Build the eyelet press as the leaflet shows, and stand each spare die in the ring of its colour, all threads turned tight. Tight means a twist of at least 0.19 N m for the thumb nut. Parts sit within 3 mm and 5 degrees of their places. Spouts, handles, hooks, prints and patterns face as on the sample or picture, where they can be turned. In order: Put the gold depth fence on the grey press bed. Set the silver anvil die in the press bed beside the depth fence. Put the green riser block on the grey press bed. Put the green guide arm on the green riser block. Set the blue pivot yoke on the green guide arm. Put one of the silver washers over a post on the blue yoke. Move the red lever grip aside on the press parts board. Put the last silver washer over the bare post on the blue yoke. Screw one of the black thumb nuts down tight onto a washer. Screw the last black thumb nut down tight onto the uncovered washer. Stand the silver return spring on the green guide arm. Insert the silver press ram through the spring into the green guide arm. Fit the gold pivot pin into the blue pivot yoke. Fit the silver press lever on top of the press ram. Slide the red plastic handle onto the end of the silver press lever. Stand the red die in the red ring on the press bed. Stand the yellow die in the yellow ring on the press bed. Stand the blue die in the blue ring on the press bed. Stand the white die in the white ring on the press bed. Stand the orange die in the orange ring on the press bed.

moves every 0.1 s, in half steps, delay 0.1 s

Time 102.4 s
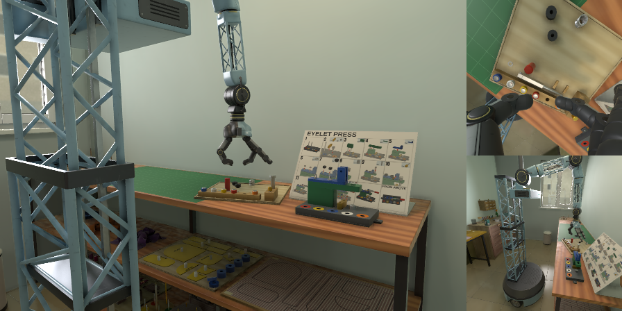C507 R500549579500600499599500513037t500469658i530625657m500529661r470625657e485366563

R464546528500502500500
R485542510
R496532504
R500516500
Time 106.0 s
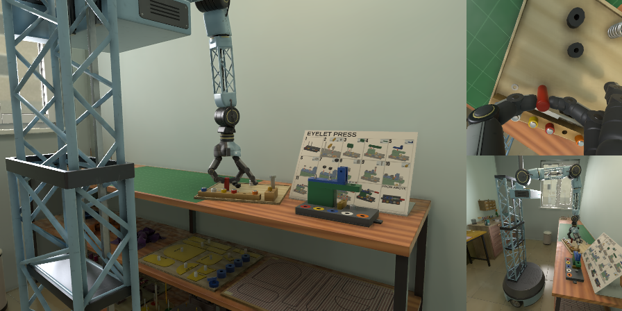C507 R491569586499600500599501512015t500477657i530613667m500516660r470613667e481386570

R500498500i500492505r500492505
R500492500i500492505r500492505
R500484502i500492504r500493504
R497478512
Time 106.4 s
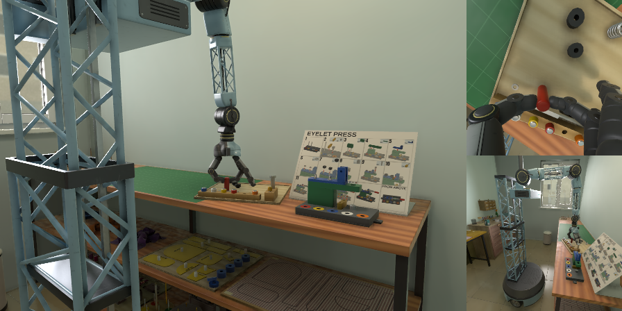C507 R491568586499600500599501512015t500477657i530602673m500516660r470602673e481384569

R493476525
R486482547i500496501m500490495r500498501
R480492564
R482504566
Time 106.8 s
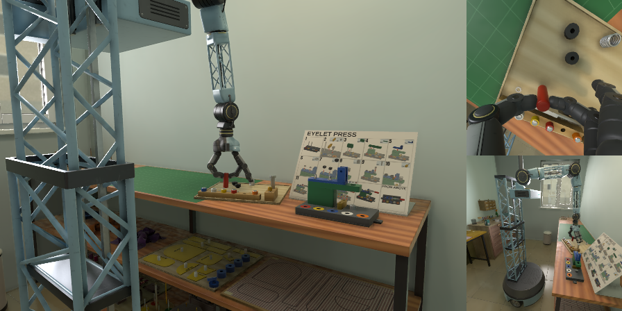C507 R489564593499600500599501511015t500477657i530595676m500516660r470598675e472383572

R483512556
R490514537
R495514522
hold
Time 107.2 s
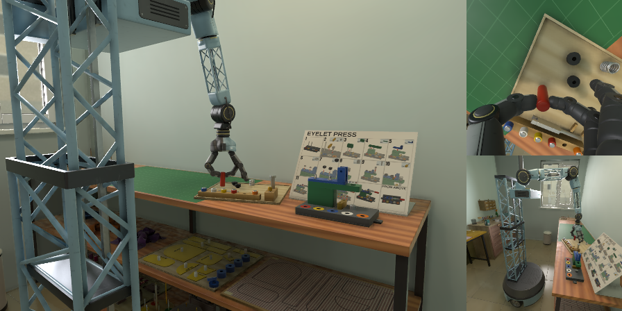C507 R487567603499600500599501512015t500477657i530594676m500516660r470598676e465388575

hold
hold
R498502500502500500500
R498508500502500498500
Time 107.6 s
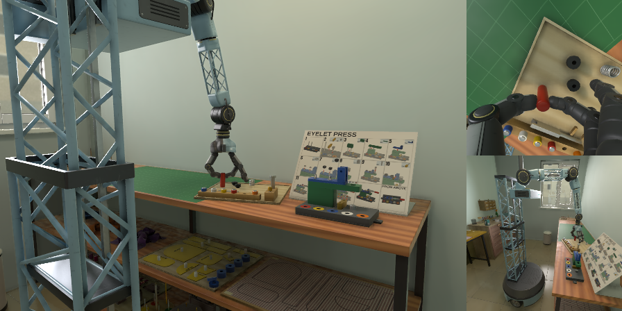C507 R487567604499600500599501512015t500477657i530594676m500516660r470598676e465388575

R498510498502500496500
R498510498502500496500
R498506500
hold
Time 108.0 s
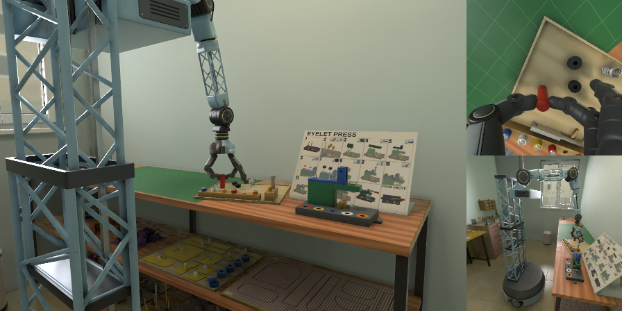C507 R486569604501600502599499512015t500477657i530594676m500516660r470598676e465389575

R502500500
hold
hold
Rt500503499m500493497
Rt500501500m500498500
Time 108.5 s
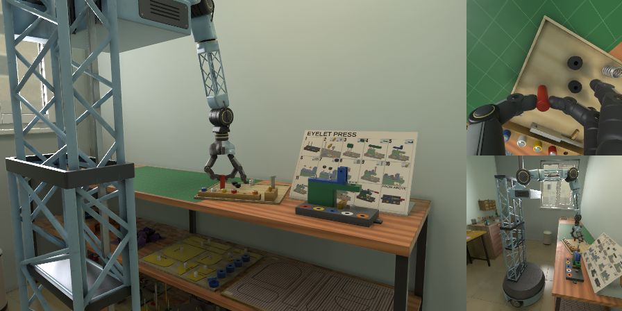C507 R486570604501600502599499512015t500477657i530594676m500516660r470598676e465390575

R500498500t500499500m500501500
hold
Rt500499499m500501499
Rt500499499
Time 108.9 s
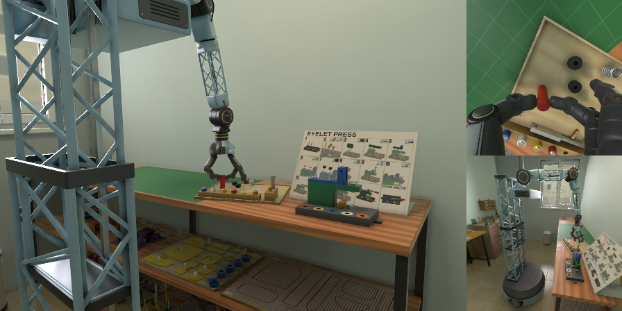C507 R486569604501600502599499512019t500476657i530594676m500518661r470598676e465389575

Rt500496500i500504498m500504500r500503498
Rt500491502i500513493m500510500r500513492
Rt500492501i500517491r500516490
Rt500496501i500521488r500516490
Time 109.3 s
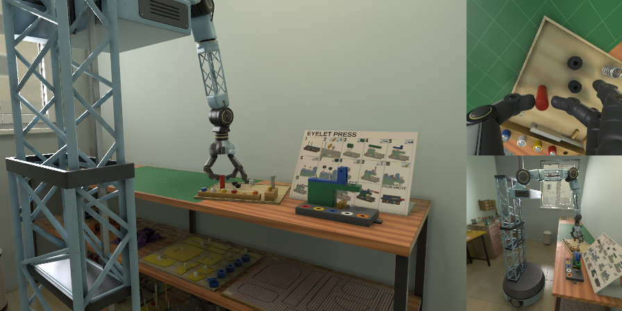C507 R486569604501600502599499512033t500470658i530605671m500526660r470608670e465390575

Ri500514491r500514490
Rt500501500i500511492r500511491
Ri500508494r500508494
R500498500
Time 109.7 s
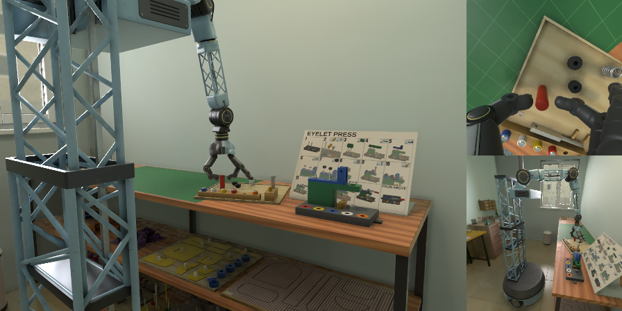C507 R486569604501600502599499512036t500469658i530622659m500528660r470622659e465390575

hold
Ri500501499r500501499
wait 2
R500488498
R498476498
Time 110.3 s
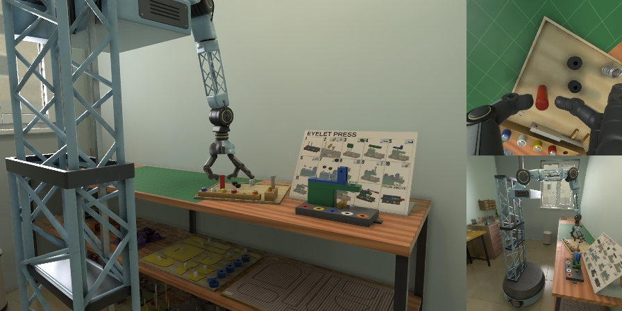C507 R486569604501600502599499512036t500469658i530623659m500528660r470625657e465389575

R497464494
R492460485t500502500m500498500
R481472470t500505500m500495500
R471492454498500502500m500495500
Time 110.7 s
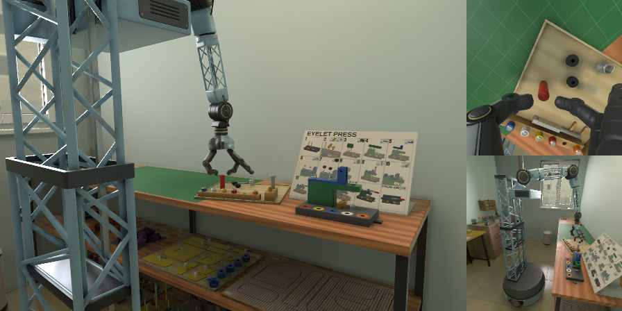C507 R485562602501600502599499512034t500470658i530623659m500528660r470625657e465381574

R463516439t500504500m500495500
R460532433498500502500t500503500m500495500
R463542439498500502500m500496500
R471542454t500503500m500497500
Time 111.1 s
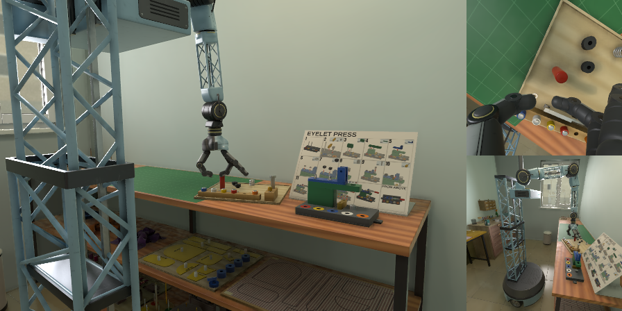C507 R477566590500600501599500512023t500474658i530623659m500521660r470625657e469383573

R483534472t500504500
R491524487t500501499i500501499m500497499r500499501
R498512496t500500499i500502498m500499500r500500501
R500504500500500502500
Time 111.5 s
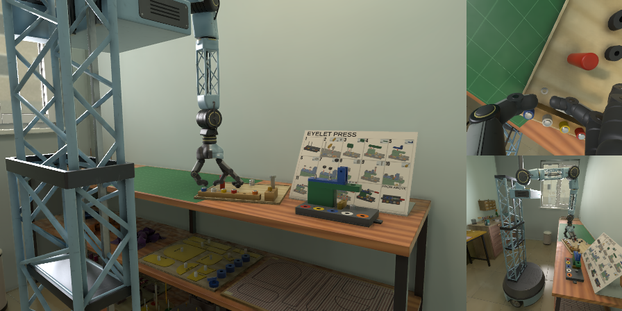C507 R474572584500600500599500512018t500477658i530623659m500519660r470625657e471387573

Rt500502500i500503497m500501500
hold
Rr500501499
R500504500
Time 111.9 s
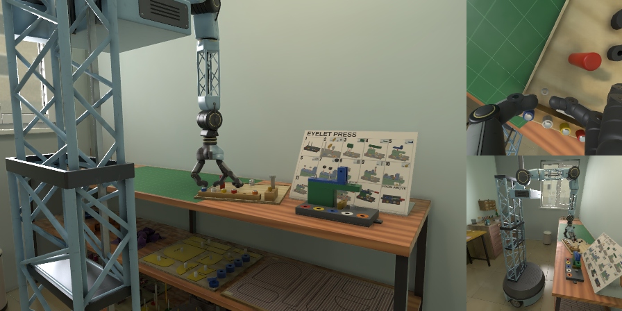C507 R474572584499600500599501512017t500478658i530622659m500519660r470624658e472388573

R502510500
R502518498
R502524498
R500526498500498500500
